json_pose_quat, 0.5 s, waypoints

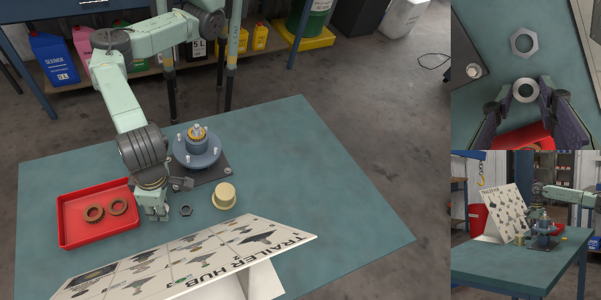R 823 -164 20, 0 0 -100, 98 -19 0, 35. Base. Camera 1107 -88 642, -57 14 -81, 15 99 7
{"arm": {"position": [0.823, -0.164, 0.020], "rotation": [0.000, -0.773, -0.635, 0.001], "gripper": 0.035}, "base": [0.000, 0.000, 0.000]}

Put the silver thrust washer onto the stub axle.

{"arm": {"position": [0.795, -0.140, 0.154], "rotation": [-0.001, -0.748, -0.664, -0.002], "gripper": 0.025}}
